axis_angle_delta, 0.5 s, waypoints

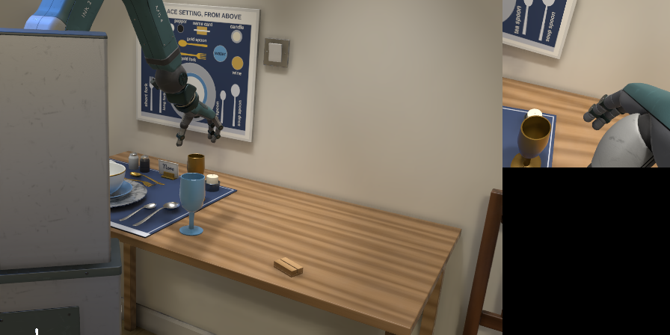R 461 -361 215, 34 7 -94, 35 -94 6, 85, tips 15 -3 124, 21 97 125, 4 97 125. Base. Camera -966 -99 583, 92 -27 -29, -27 -96 6

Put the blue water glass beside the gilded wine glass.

position: -12.2 2.9 -2.2; rotation: -0.25 0.77 0.58 24.5; gripper: 8.5; thumb: 0.0 -0.1 0.0; index: 0.0 0.0 0.0; middle: 0.0 0.0 0.0
base: 0.0 0.0 0.0
